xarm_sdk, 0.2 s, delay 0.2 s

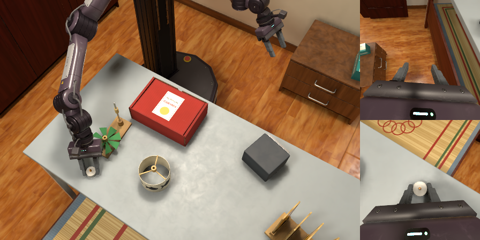R 360 -743 16, 40 -32 -86, -63 -78 0, 36. L 514 120 96, 64 0 -76, 0 -100 0, 60. Base. Camera 944 -828 1205, -37 34 -87, 70 71 -2
right.set_servo_cartesian([359.7, -742.7, 16.4, -179.9, -31.0, -39.0])
right.set_gripper_position(281)
left.set_servo_cartesian([514.5, 119.7, 96.5, 180.0, -40.1, 0.0])
left.set_gripper_position(466)
base.move(0.0, 0.0, 0.0)

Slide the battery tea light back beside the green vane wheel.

right.set_servo_cartesian([358.9, -742.2, 16.4, -179.9, -31.0, -39.0])
right.set_gripper_position(452)
left.set_servo_cartesian([514.3, 119.7, 96.6, 179.9, -40.1, 0.0])
base.move(0.0, -0.1, 0.0)
